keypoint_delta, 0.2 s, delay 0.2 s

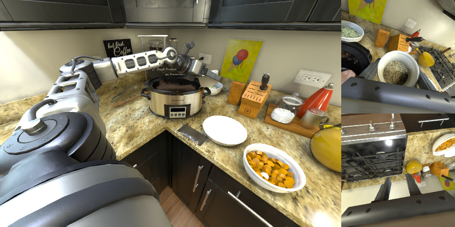R 485 155 -140, 42 71 57, -81 0 59, 40. L 173 192 533, 88 45 18, 33 -29 -90, 86. Base. Head 52 36. Camera 439, 0 59 81, 100 0 0

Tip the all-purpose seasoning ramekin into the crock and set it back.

R500500500 L445498556511442557504509473 B500500500
